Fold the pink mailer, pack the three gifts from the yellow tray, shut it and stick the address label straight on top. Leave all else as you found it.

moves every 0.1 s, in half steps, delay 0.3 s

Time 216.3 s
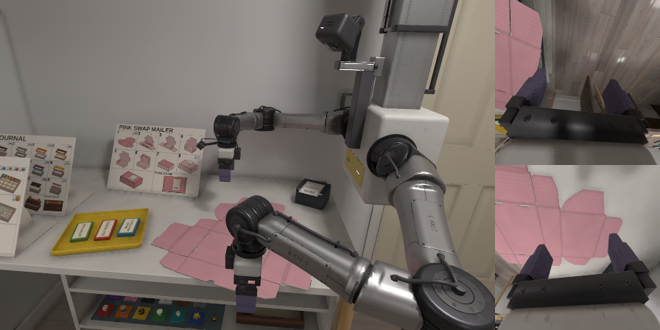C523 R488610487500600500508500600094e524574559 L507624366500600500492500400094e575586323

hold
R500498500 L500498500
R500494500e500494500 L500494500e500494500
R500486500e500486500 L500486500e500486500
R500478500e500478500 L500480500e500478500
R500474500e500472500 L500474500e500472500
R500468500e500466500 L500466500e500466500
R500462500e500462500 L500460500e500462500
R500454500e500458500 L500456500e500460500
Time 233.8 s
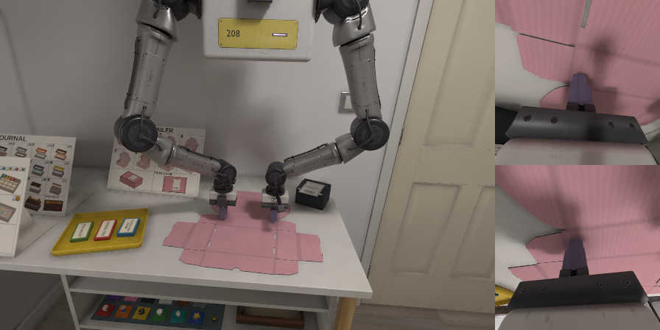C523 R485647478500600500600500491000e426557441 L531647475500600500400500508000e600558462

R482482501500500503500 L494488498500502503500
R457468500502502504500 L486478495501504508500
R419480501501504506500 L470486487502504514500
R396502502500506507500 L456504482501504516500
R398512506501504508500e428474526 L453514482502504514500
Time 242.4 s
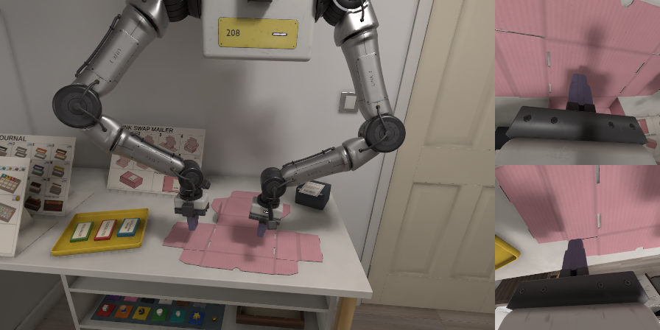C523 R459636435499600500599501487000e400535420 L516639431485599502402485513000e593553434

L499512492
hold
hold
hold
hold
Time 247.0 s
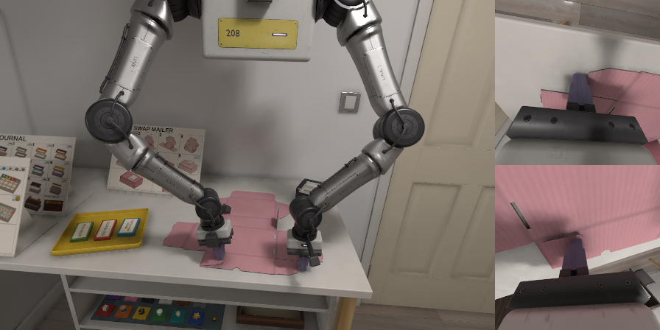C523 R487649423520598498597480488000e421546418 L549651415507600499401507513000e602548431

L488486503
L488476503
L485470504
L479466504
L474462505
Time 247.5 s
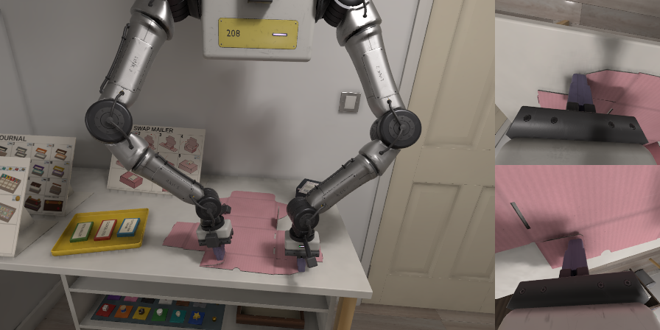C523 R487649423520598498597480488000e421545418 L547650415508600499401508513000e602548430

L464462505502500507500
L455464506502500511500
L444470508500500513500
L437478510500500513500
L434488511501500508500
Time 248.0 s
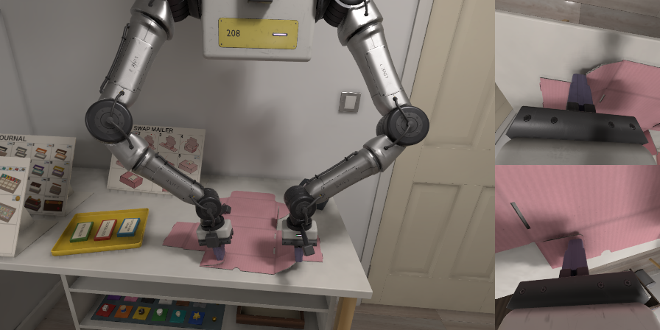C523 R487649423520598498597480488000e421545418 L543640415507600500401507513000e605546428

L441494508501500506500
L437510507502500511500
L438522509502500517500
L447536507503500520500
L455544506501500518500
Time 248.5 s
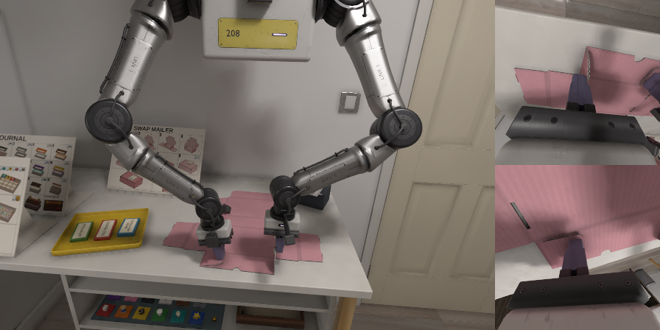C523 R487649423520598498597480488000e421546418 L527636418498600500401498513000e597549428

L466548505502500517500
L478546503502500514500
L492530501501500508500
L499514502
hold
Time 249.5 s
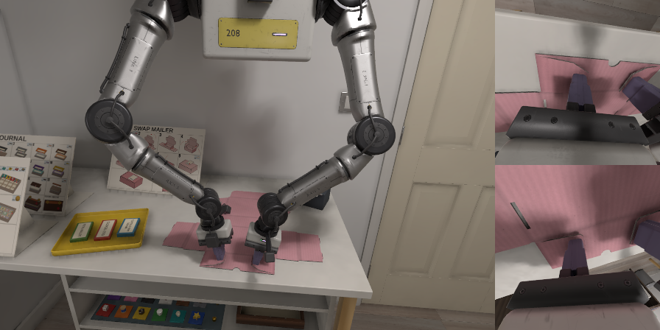C523 R487649423520598498597480486000e419545419 L514648419480598502403480511000e588554432

R501392478510580507500 L515430524507420490500
R509418459510582507500 L519464552507418490500
R522486441508582509500 L516510572507418490500
R536552432508582509500e571538506 L510544580506418489500
R558588446510582507500e603550513 L508560586506418489500
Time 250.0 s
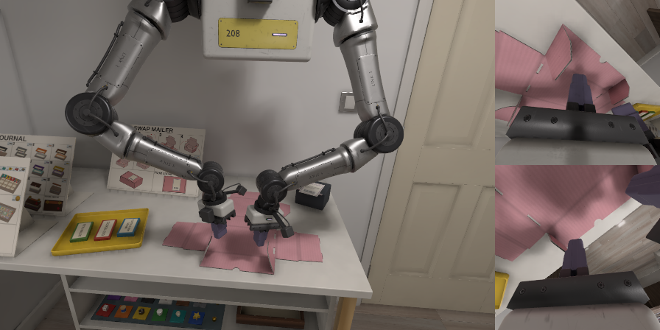C523 R488624420512599495571488431000e409543423 L516631423487599498414488451000e596556444

R571590466510580507500 L505560586507422490500
R571576486508568506500 L505550574506432492500
R559556495504552505500 L503538555505448494500
R532530497502530504500 L501522528502470497500
hold
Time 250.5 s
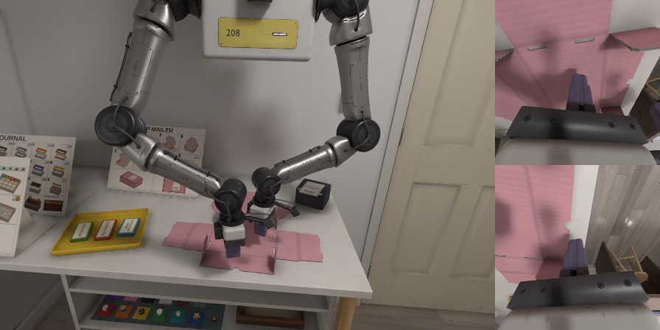C523 R501639407502600499505499400000e434554428 L518643444498600499469498405000e588561469

R498500499
L498500499
hold
hold
R498512499 L498512499
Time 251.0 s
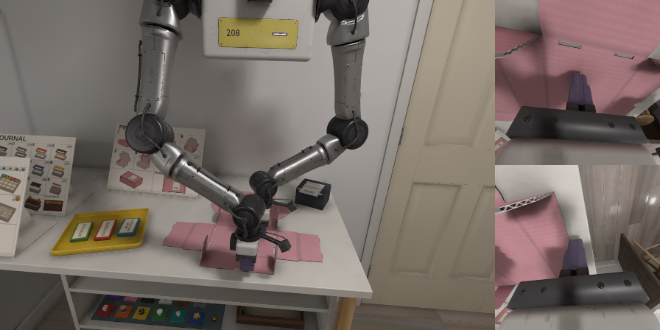C523 R507645406500600500487500401000e441556430 L518646450500600500488500401000e586562473

R500522500 L498524499
R500526500 L500524500
R500524500 L500518500
R500520500 L500516500
R500514503 L500516500
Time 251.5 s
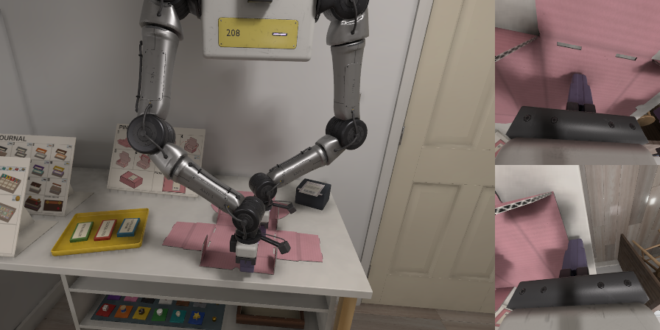C523 R507648407500600500487500401000e443557430 L518650450500600500487500401000e584562473

R500508510
R501502518
R500492517
R499484514
R500478517
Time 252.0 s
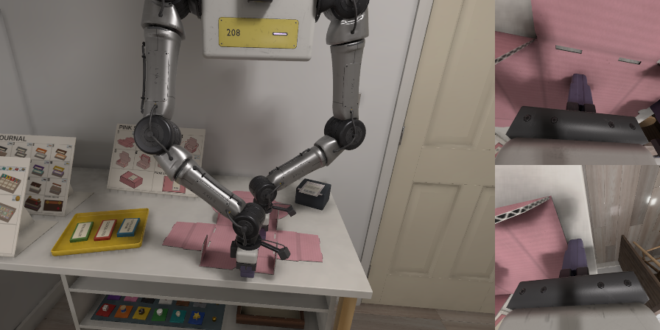C523 R507651408500600500487500401000e445557431 L518651450500600500487500401000e584562473

R500474520
R500468523508500499500
R503464530517500498500
R502462537526500495500
R505464544532498494500
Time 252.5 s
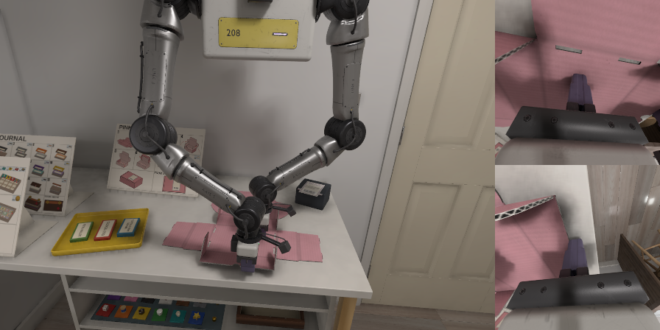C523 R507646409500600499487499401000e441557431 L518651450500600500487500401000e584562473

R504472548535498494500
R504478551535500497500
R504488548532500497500
R503494545525500496500
R504498538520500497500
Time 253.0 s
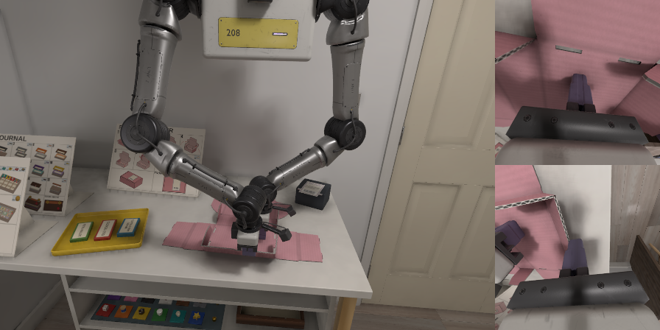C523 R508637416504597522488523403000e437556431 L518651450500600500487500401000e584562473

R503500532517500498500
R500498523517500498500
R501494516517500498500e502498494
R499494512511500498500
R498498509
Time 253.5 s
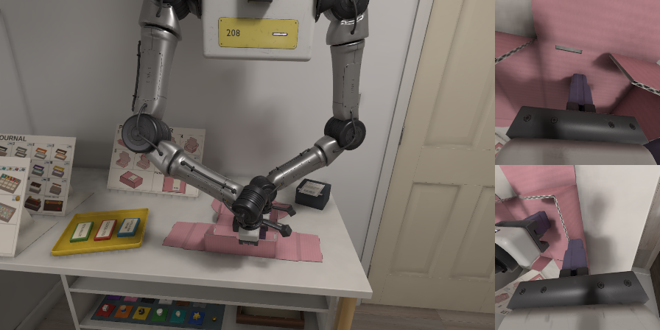C523 R510635425505591541488541410000e438557432 L518651450500600500487500401000e584562473

R499502512
R498506509
R498510506
R498514503
R498516503
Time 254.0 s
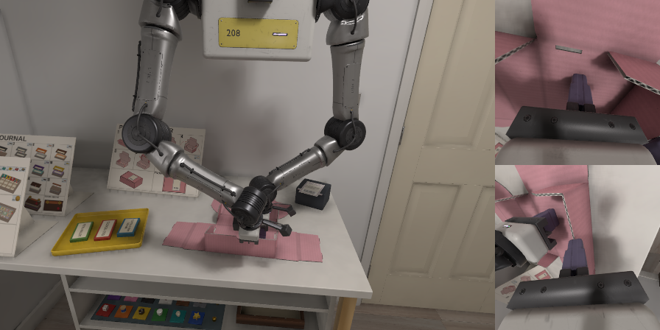C523 R510634427506588546489547412000e438556431 L518651450500600500487500401000e584562473

hold
hold
hold
L500500503497500500540
L501484508497500500540
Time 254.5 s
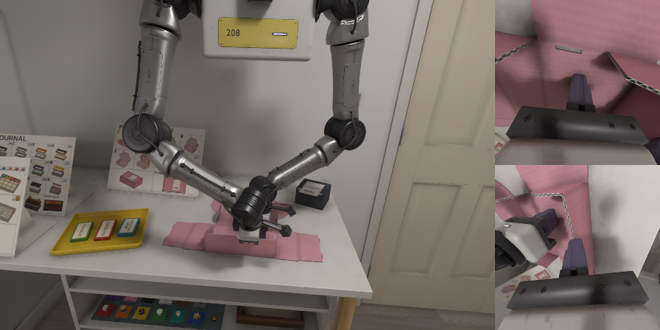C523 R510634426506588547489547413000e439556431 L518651450500600500487500401000e584562473

L504470518496500502540
L506466525496500502540
L509474534496500499540
L507484538496500499540
L511492541497500500540
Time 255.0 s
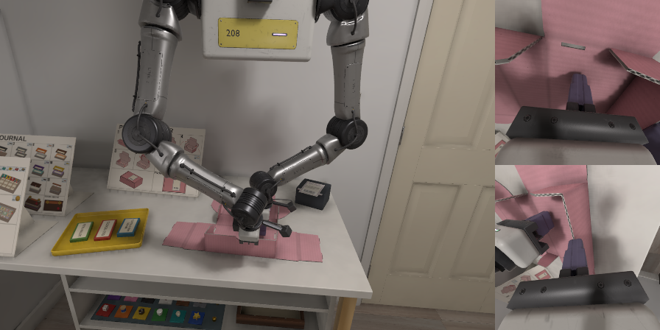C523 R510634426506588547489547413000e439557431 L519646452499600497487497401004e588561476

L513496542497500500540
L511496541497500500540
L510498543496500502540
L511498541494500501536
L514498541
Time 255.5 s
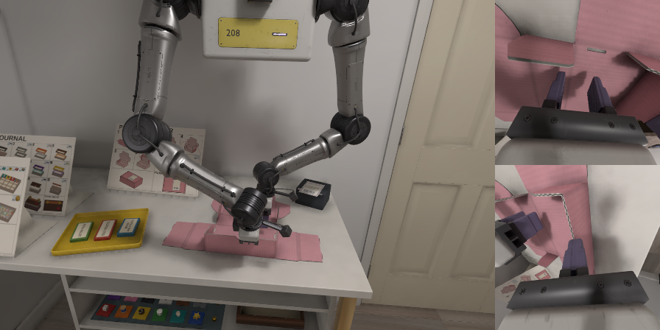C523 R510634426506588547489547413000e439556431 L521643463499600494487494401049e592559483

L526498522
L541500506
L546500495
L545500494
L527500488
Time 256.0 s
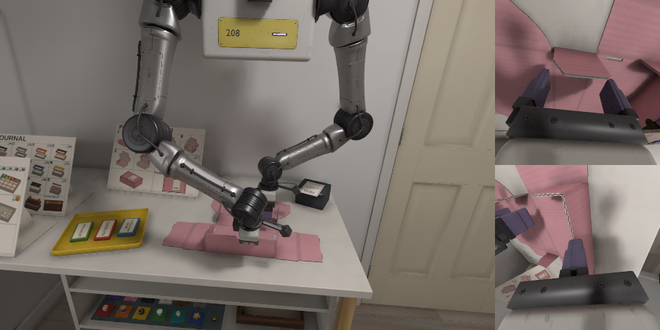C523 R510634426506588547489547413000e439556431 L527642469499600492487492401085e598557488

L508500483
L497490480e505502484
L497478478e508500483
L497472468
L495470461497500500500
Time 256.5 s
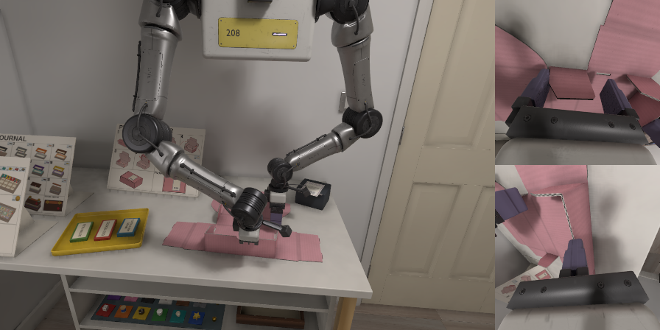C523 R510634427506588547489547413000e439557431 L533642466499600492487492401085e603555486

L495474451
L495480444
L493486440
L491494438
L493504442
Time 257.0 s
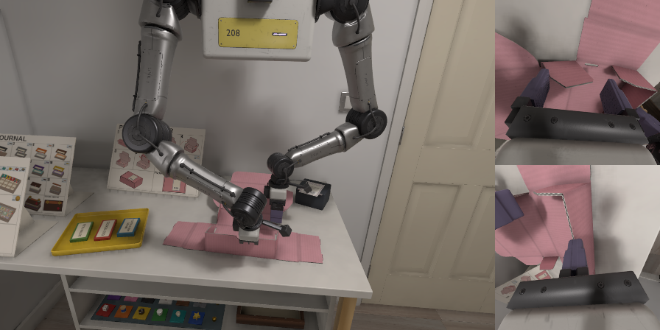C523 R510634427507588547489547413000e439556431 L532634458499600494487493401086e604555482

L494512448
L496520462503500500500
L496524475511500498500
L495524486514500498500
L492524497511500498500
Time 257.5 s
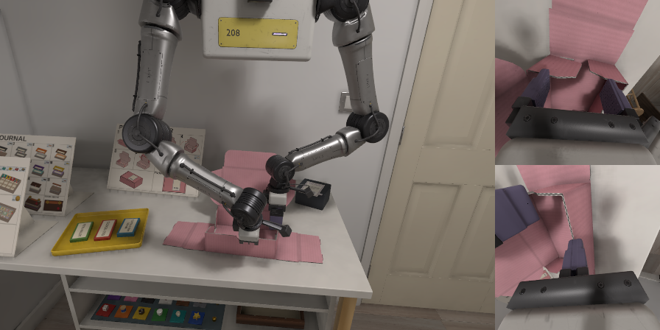C523 R510634426507588547489547413000e439556431 L530633445499600496487495401084e602557474

L493520502506500499500
hold
hold
hold
hold
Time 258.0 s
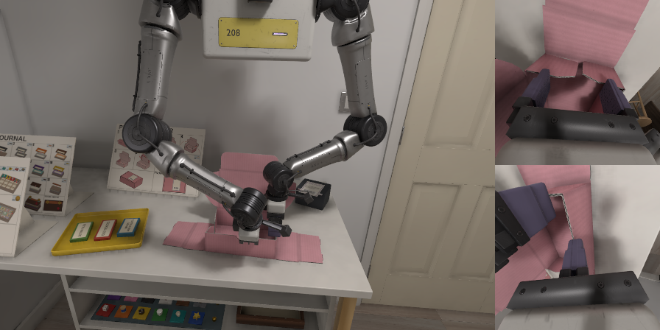C523 R510634427507588547489548413000e439556431 L529635443502600504488504401084e599558470

hold
R495484496496486499535
R486454489494468498500
R454438491491454496500
R419448501492446494500
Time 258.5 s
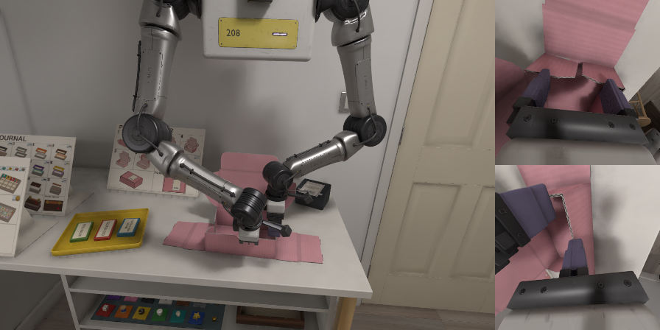C523 R510633427505588547492547412000e438556430 L529635443501600504488504401084e599559470

R389474527492440494500
R379498544490438493500
R375512553493440492500
R377516553493440492500
R379516554490440493500
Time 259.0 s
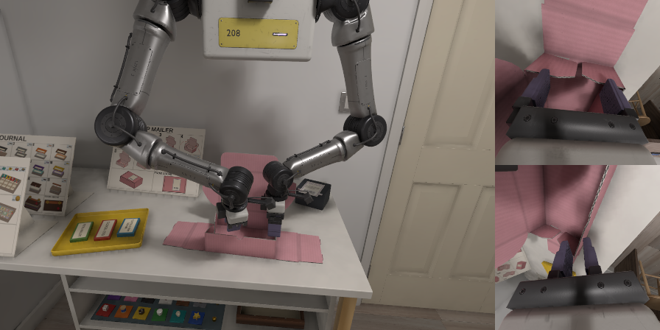C523 R489623430489592537539538416030e419549427 L529635443501600503488503401084e599559470

R379518554490440493500
R380522552492440494500
R381528551492442494500
R387538550492442494500e448466523
R393550545492442494500
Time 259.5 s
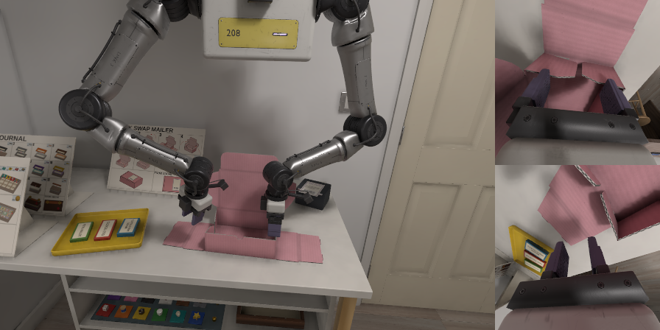C523 R456628444479596521581529448035e397540433 L529635443501600503488503401084e599559470

R421558531493450492500
R448558519495462494500
R478536506497478498500
R493512500
hold
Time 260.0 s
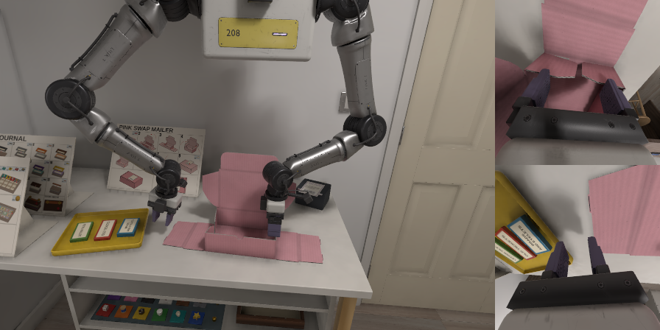C523 R433642454480598504597521490035e390535439 L529635443501600503488503401084e599559470

hold
hold
hold
R497500500
hold
R496500499
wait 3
R499520504500502500500
